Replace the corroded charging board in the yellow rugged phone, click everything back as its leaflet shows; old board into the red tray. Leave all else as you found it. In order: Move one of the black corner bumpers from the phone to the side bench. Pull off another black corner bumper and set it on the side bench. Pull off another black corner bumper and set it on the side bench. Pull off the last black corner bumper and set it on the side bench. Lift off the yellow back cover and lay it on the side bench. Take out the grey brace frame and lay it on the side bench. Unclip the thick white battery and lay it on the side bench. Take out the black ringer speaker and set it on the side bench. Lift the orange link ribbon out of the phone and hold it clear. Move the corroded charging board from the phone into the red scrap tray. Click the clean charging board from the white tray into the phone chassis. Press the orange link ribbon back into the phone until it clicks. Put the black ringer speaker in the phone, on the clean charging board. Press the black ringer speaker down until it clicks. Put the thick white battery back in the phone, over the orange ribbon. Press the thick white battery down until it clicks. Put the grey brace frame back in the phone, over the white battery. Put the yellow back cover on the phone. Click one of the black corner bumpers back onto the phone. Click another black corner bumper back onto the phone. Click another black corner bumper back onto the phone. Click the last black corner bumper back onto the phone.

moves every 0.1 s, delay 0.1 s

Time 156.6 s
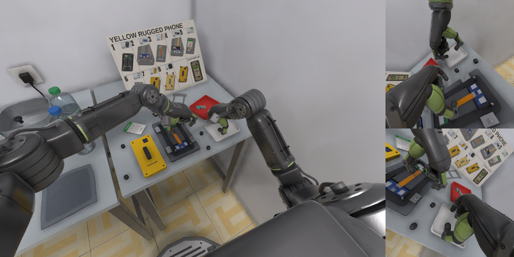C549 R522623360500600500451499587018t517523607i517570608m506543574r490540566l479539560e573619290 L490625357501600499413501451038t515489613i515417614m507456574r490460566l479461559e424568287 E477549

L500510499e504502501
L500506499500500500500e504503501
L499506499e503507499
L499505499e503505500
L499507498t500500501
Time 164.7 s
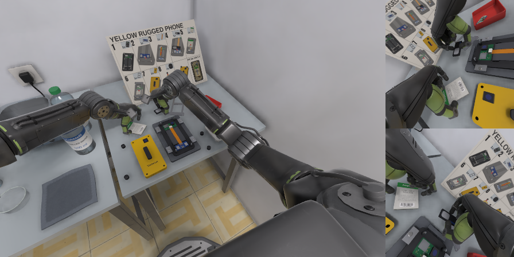C549 R467621381497600505438494578010t518529607i518563608m507545563r490542556l478542550e539601317 L440630364502600498474499403039t515490615i515416616m507456574r490460566l479461559e400560276 E477549

R525498455499506500500
R525499455499505500500
R525500455499505499500
R524499456499505499500e524513483
R523500458499505499500
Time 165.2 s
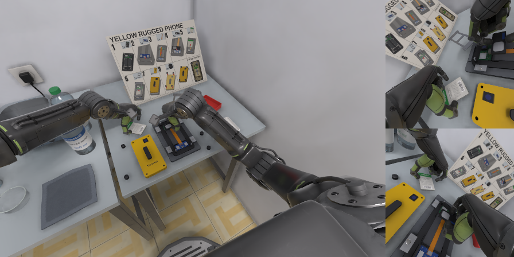C549 R480621358497600505446494584010t518529607i518563608m507545563r490542556l478542550e553613307 L440630365502600498474499403039t515490615i515416616m507456574r490460566l479461559e400560276 E477549

R520503464500504499500 L500499499
R516506471500504499500
R510509481
R505510489
R502507495499500500500
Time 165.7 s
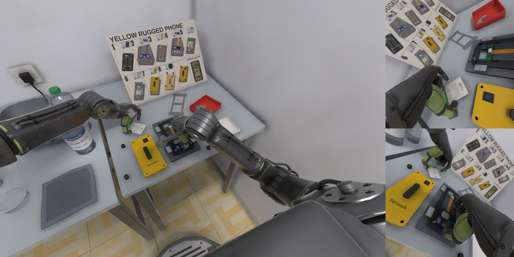C549 R488624343498600506451494587010t518529607i518563608m507545563r490542556l478542550e562618298 L440630365501600498474499403039t515490615i515416616m507456574r490460566l479461559e400561276 E477549

hold
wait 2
R501501499500500499500
R502503499499500498500
R502505499
R501504499
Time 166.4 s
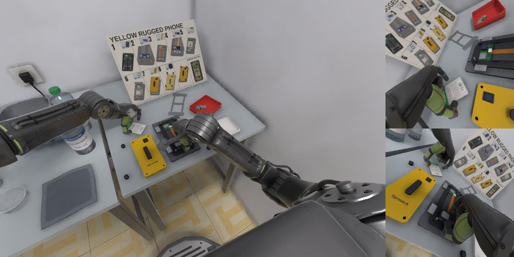C549 R489626342499600504451496587010t518529607i518563608m507545563r490542556l478542550e564618297 L440630365501600498474499403039t515490615i515416616m507456574r490460566l479461559e400561276 E477549

R500504499
R500503499
hold
hold
Rt500504498i501494498
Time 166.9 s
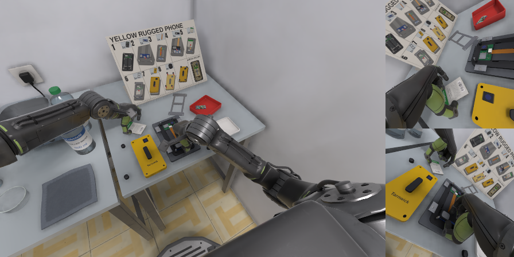C549 R489628343500600504451496587010t518529607i518563608m507545563r490542556l478542550e564619296 L440630365501600498475499403039t515490615i515416616m507456574r490460566l479461559e400561276 E477549

Rt499500500i500499500
Rt500498500i500502500
Rt500495501i500505500
Rt499489501i499512500m500499503r500499502l500499501
Rt496484506i497519506m500499506r500497503l501498505
Rt497487506i498515506r500498506l500499504
Rt498493504i499508504m500500506l501498504
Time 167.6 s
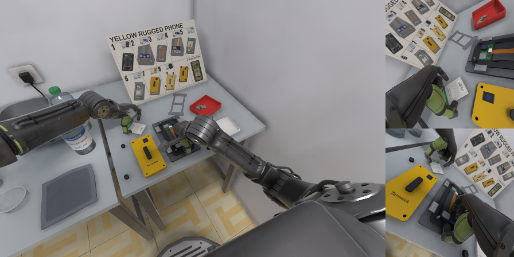C549 R489628342500600504451497587026t516518609i516575610m507544566r490541558l478541552e564619296 L440630365502600498474499403039t515490615i515416616m507456574r490460566l479461559e400561276 E477549

Rm500500505r500500503l500499504 L500499499
Rt499499500i499503501m500500505r500500502l501499504
Rt501500500r500500502l500500503
Rt501500500r500500502
R500498500r500500502l500500501
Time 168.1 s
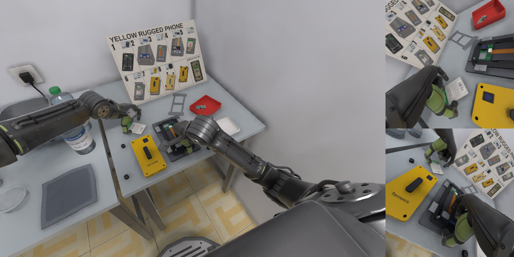C549 R489628343499600504451496587037t515511613i515582614m507544574r490540564l479539559e564619296 L440630365501600498475499403039t515490615i515416616m507456574r490460566l479461559e400561276 E477549

R500495500i500503501r500500502
R500492499
R500490499i500499500
R500491499
hold
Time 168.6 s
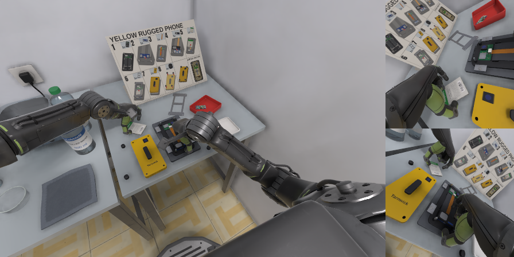C549 R489625342500600504451496587038t515511613i515584615m507544574r490540566l479539559e563618297 L440630365502600498474499403039t515490615i515416616m507456574r490460566l479461559e400561276 E477549

hold
hold
R495498506
R491497512499500499500
R489498515498500499500
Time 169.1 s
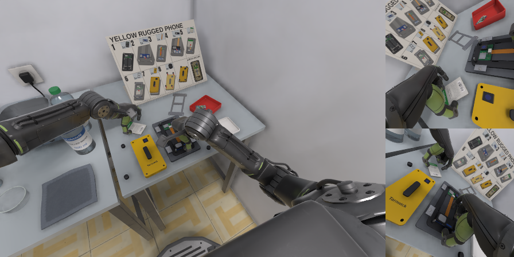C549 R488624344500600504451497587037t515511613i515583615m507544574r490540566l479539559e562618299 L440630365501600498474499403039t515490615i515416616m507456574r490460566l479461559e400561276 E477549

R489499514498500500500
R494501509499500500500
R499504502
R500506499500500500500
R500506499
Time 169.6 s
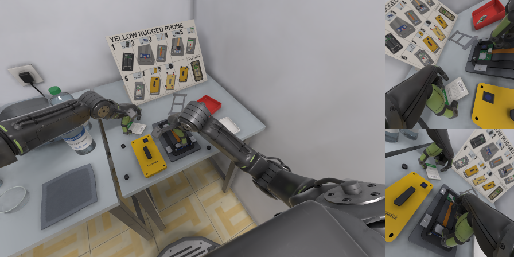C549 R485625349501600501451499587037t515511613i515583615m507544574r490540566l479539559e557616302 L440630365501600498474499403039t515490615i515416616m507456574r490460566l479461559e400561276 E477549

R500507499
R500509499
R501511500
R501513500t500499502
R501513500
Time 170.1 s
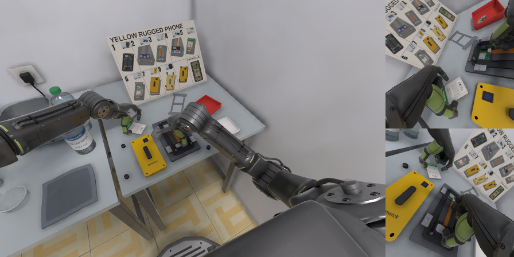C549 R484626350501600501451500587037t515512611i515583615m507544574r490540566l479539559e557616302 L440630365501600499474499403039t515490615i515416616m507456574r490460566l479461559e400561277 E477549

R501512500t501498503
R501508500
R501503500
R501498500t501498504
R501494499t501499503
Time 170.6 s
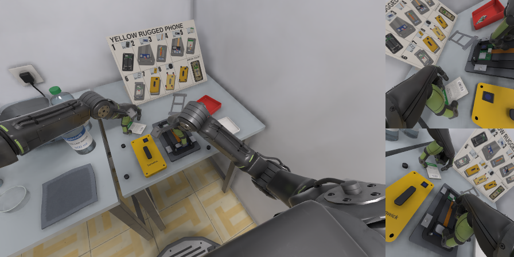C549 R484626350501600500451501587038t515510613i515583615m507544574r490540566l479539559e557616302 L440630365502600498474499403039t515490615i515416616m507456574r490460566l479461559e401561277 E477549

R501489498
R501487498
R500490499t500501498
R500496499
hold
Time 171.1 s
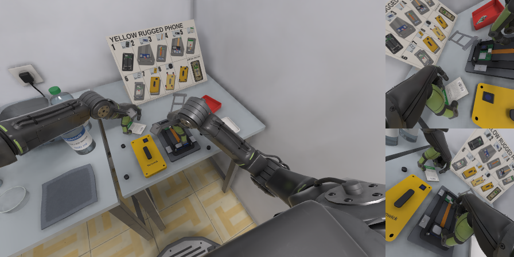C549 R485622349501600501451500587038t516510614i515583615m507544574r490540566l479539559e556615303 L440630365501600498474499403039t515490615i515416616m507456574r490460566l479461559e400561276 E477549

hold
R500499508500502500500t501511493i502488493 L501505499
R499499518500505500500t501512493 L502510499
R499499528500509500500t501510494i502490494 L501512499
R499499535501511500500t501505498i501493499 L500510499
R498499543501513500500t500501500 L500506499
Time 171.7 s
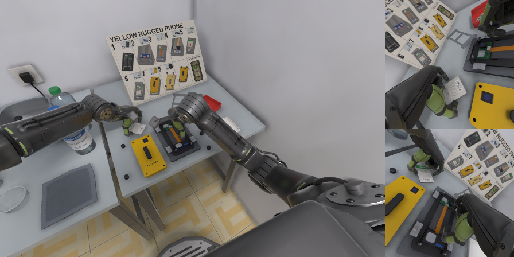C549 R484622357501600500458500591021t516521607i517571608m507544574r490540566l479539559e553614306 L440633365501600498474499403039t515490615i515416616m507456574r490460566l479461559e401563277 E477549

R498499550501515500500 L500505498500500500500i500499500
R497500553501517500500t500503500
R497500554501517500500
R497499553501516500500t500502499i500499499
R498500551501516500500t500501499i500497499m500500499 Lt500500501
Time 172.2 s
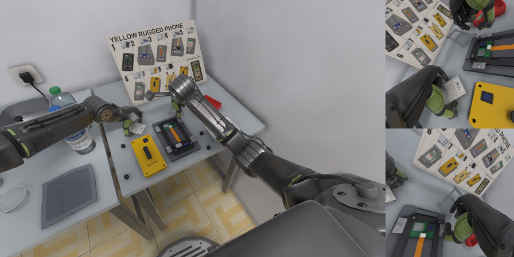C549 R483622384501600500485500599015t517525607i517567608m507544574r490540566l479539559e541605315 L440634365502600499475499403039t515490614i515417615m507456574r490460566l479461559e401563277 E477549

R498504544501514500500t501502500i500500499m499500500 Li500499501
R499509536502512500500t500502499i500498499
R499513523502507500500t501501500i500502500
R499515511 Li500498501
R500510503t500500501
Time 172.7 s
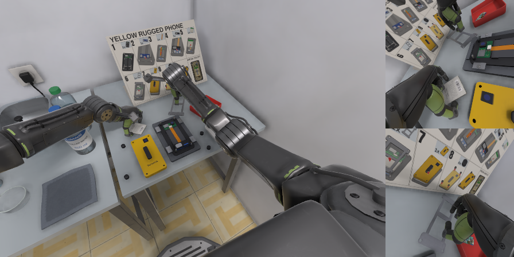C549 R482625405501600500508500600012t517528606i518565607m506544574r490540566l479539559e529593322 L440634365502600499475499403039t515490614i515417615m507456574r490460566l479461559e402563277 E477549

hold
hold
Li500497500
Lt501496497i501503493
Lt501494493i501504493
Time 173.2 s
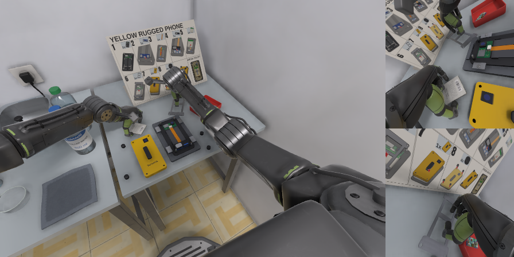C549 R482628406501600501508499600013t517528607i518567607m506544574r490540566l479539559e528593321 L440634365502600499475499403039t515490614i515416615m507456574r490460566l479461559e401563277 E477549

Li501505493
Lt500496495i500505497
Lt500499502i500504500
Lt500494503i501508500m500500498r500500497l500500498
Lt500488501i501513498m500500497
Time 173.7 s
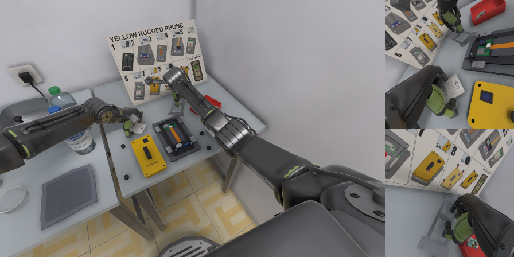C549 R482628406501600501508499600013t517528607i518567607m506544574r490540566l479539559e529593321 L440635364502600499474499403032t516486609i516421608m507456574r490460566l479461559e401564276 E477549

Lt500488500i501511498m500500497r500500497l501500497
Lt500492499i501508498m500500497r500500497
Lm500500497r500500497l501499498
Lm500500497r500500497l500500498
Lm500500497r500499498l500500498
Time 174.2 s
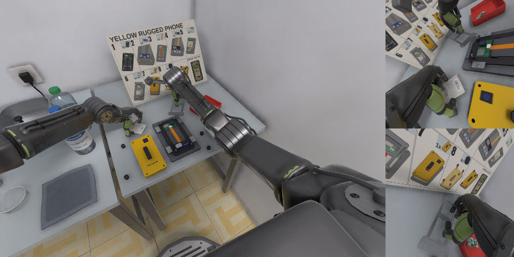C549 R482628406501600501508499600013t517528607i518567607m506544574r490540566l479539559e528593321 L440635365502600499474499403031t515485611i516422609m507456568r490460561l479460555e401564276 E477549

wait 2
L500499499r499499499l500499499
L500498499
L500498499
L500497499
R501499499
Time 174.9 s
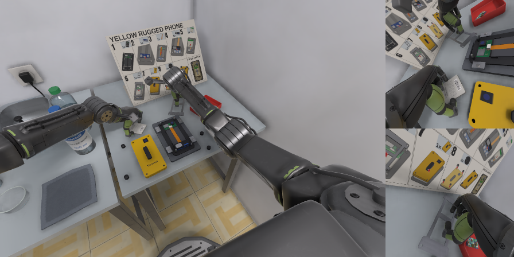C549 R482628406501600501508499600013t517528607i518567607m506544574r490540566l479539559e528593321 L440634365502600499474499403030t515485611i516422609m507456567r490459559l478459553e401563276 E477549

L500496499
L500496498
L501494499
L502488499t501491498m500499499r500499499
L504482498500501500500
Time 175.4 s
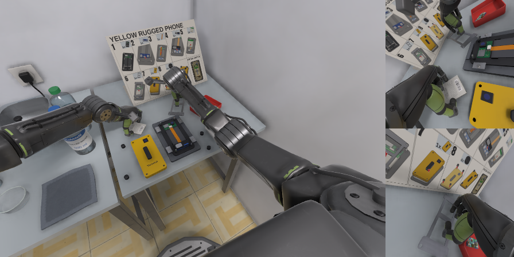C549 R482628406501600501508499600013t517528607i518567607m506544574r490540566l479539559e529593321 L440633364502600499475499403030t515485611i516423609m507456567r490459559l478459553e401563276 E477549

L511478495500506500500t501489497i501509497l500500499
L519478493500512500500
L526484491500516500500t501488497i502510497m500500498r500499499l500499499
L531492490500517500500e508501506
L534498489500518500500t501486497i502512497r500499498l500499499e510501507
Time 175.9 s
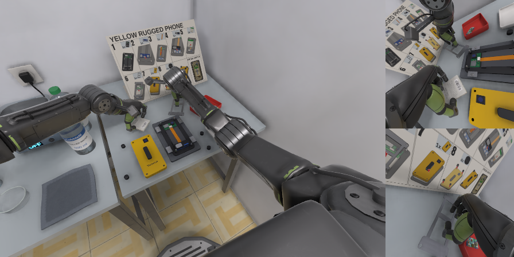C549 R482628406501600501508499600013t517528607i518567607m506544574r490540566l479539559e529593321 L448623362501600499460499408030t516484611i516423609m507455565r490458558l478459553e401559276 E477549

L535499489500518500500e512505508
L534499489500518500500e513508508
L534499489499518500500e515508508
L533499489500518500500e516506509
L533499489500518500500e517508508
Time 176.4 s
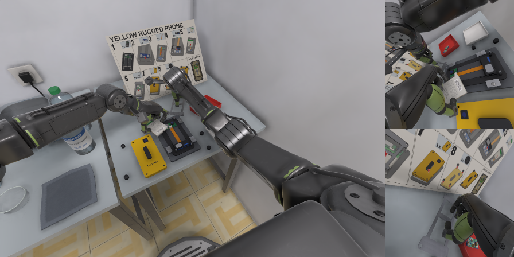C549 R482628406501600501508499600013t517528607i518567607m506544574r490540566l479539559e529593321 L466623357501600498432499427030t516484611i516423609m507455564r490457556l478458551e407561280 E477549

L532500490500517499500e518509508
L529502490499515500500
L522504492500511500500
L514505495500506500500
L506504497
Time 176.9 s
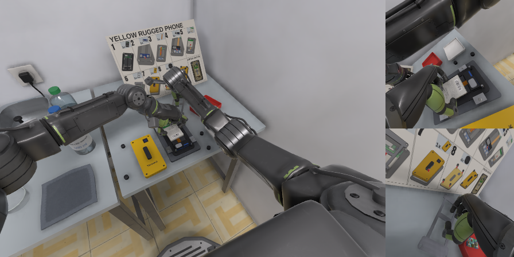C549 R482628406501600501508499600013t517528607i518567607m506544574r490540566l479539559e528593321 L481624353500600498414499449030t516484611i516423609m507455564r490457556l478458551e415564284 E477549

hold
hold
hold
L499501499498501501500
L499504499496501503500
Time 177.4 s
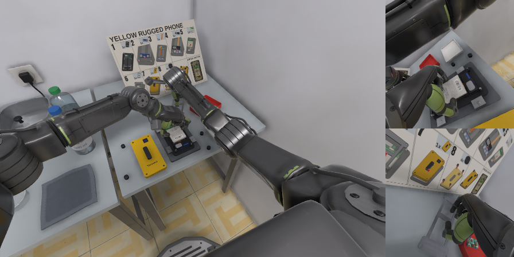C549 R482628406501600501508499600013t517528607i518567607m506544574r490540566l479539559e528593321 L483626352500600497413499451030t516484611i516423609m507455564r490457556l478458551e416565284 E477549

L500505499
L499503499
L499503499
L499503499
hold
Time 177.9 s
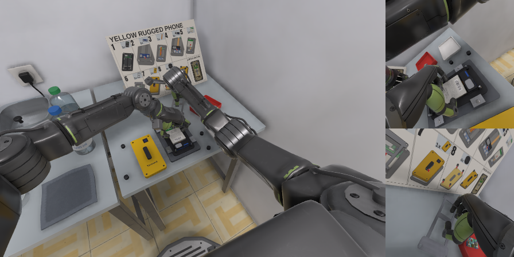C549 R482628406501600501508499600013t517528607i518567607m506544574r490540566l479539559e528593321 L483629352498600494413495452030t516484611i516423609m507455564r490457556l478458551e419566285 E477549

hold
hold
L500499498t500493498i500506498
Lt501500500i500501500
Lt500502504i500498504
hold
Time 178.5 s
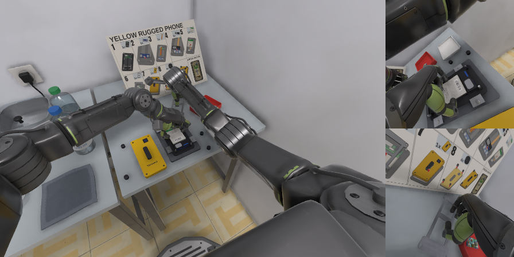C549 R482628406501600501508499600013t517528607i518567607m506544574r490540566l479539559e528593321 L483629352498600494413495452030t516485611i516423609m507455564r490457556l478458551e419567285 E477549

Lt499502503
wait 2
L500498499
L500496499t499499501
L499494499t500499501
L499492498
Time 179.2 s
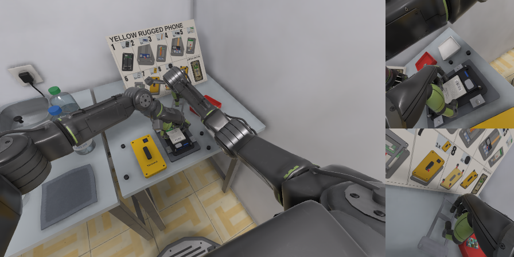C549 R482628406501600501508499600013t517528607i518567607m506544574r490540566l479539559e528593321 L483628352498600494413495452034t515487615i516421613m507455564r490457556l478458551e419567285 E477549

L500489498t501500498i500498501m500501503r500502502l500501502
L500490499t500502498i499497501m500500506r500501503l500501503
Lm500501507r500502507l501502505
Lm500500506l501500503
Lt500501500m500500505r500500504l500500503
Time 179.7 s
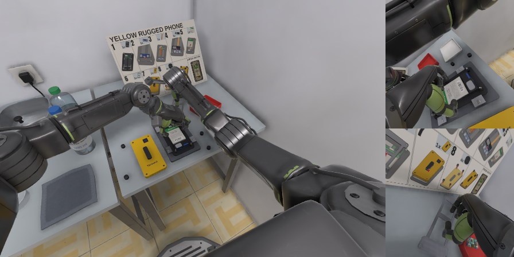C549 R482628406501600501508499600013t517528607i518567607m506544574r490540566l479539559e528593321 L483625352498600494413495452036t515488613i515418614m507456569r490458560l478460554e418565285 E477549

Lt500501500i500499500r500500502l500500502
L503499500r500500502
L508500504502500499500
L512500507503500497500l501500501
L513501509504500497500r500501501
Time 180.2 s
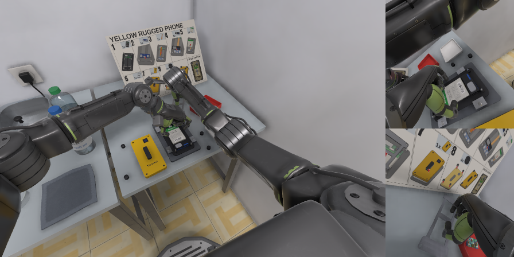C549 R482628406501600501508499600013t517528607i518567607m506544574r490540566l479539559e528593321 L484625353498600495412496452037t515489613i515417614m507456574r490459565l478460558e420565286 E477549

L511502506503500498500
L505504502l500501501
L501505500
L500506499
L499506498
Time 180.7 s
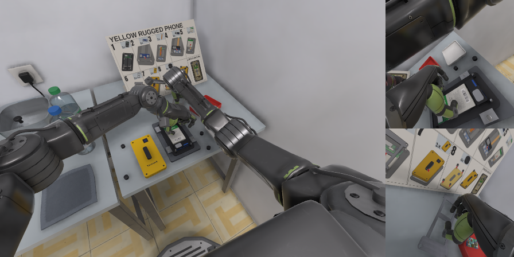C549 R482628406501600501508499600013t517528607i518567607m506544574r490540566l479539559e528593321 L489627357501600499413501452038t515489613i515417614m507456574r490460566l478461559e424568287 E477549

L499508498
L500510498
L500512498
L500512498
hold
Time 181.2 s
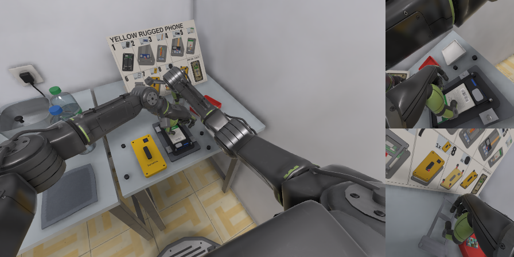C549 R482628406501600501508499600013t517528607i518567607m506544574r490540566l479539559e528593322 L489628357501600499413500451037t515489612i515417614m507456574r490460566l478461559e425569288 E477549

L500509498
L500505498t501502503
L500501498e497499499
L500496498
L499492498
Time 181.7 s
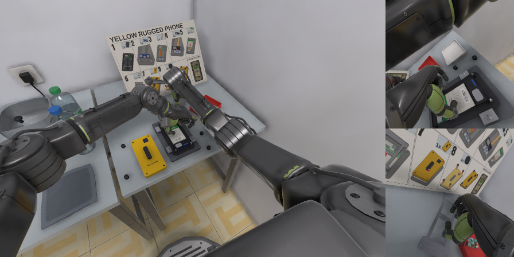C549 R482628406501600501508499600013t517528607i518567607m506544574r490540566l479539559e528593321 L489628357500600498413499452038t515489613i515417614m507456574r490460566l478461559e425568287 E477549

L499488498
L500488498t500499499
L500493497t499499499
Lt499499499
hold
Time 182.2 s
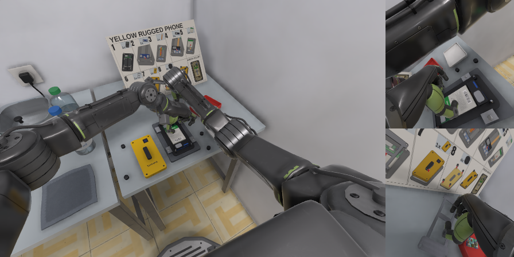C549 R482628406501600501508499600013t517528607i518567607m506544574r490540566l479539559e528593321 L489624356501600498412500452038t516489614i515417614m507456574r490460566l478461559e423566287 E477549

hold
R499504499 L494498495t502489493i502512494
R499510499 L488496490t502488493
R499512499 L480496484501499500500
R500510499 L475498480t500495498i500505498
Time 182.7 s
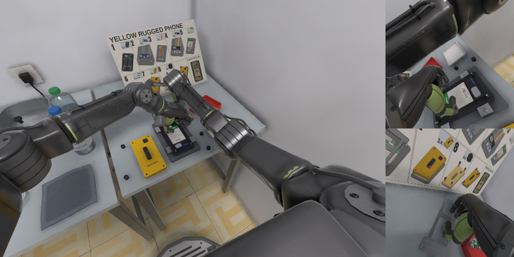C549 R482632406501600501508499600013t517528607i518567607m506544574r490540566l479539559e528593320 L485623354501600499413501452022t517479608i517428609m507456574r490460566l478461559e419565286 E477549

R500505498 L469499476500499500500t500499499e464497482
L465499472e462495479
L463499471499499499500t500501500
R501502499t500499500 L464501472499499499500t500497500i500504499m500500499r500500499l501500499
Ri499499501 L469503476i500501500m499500500r500499500l501500500
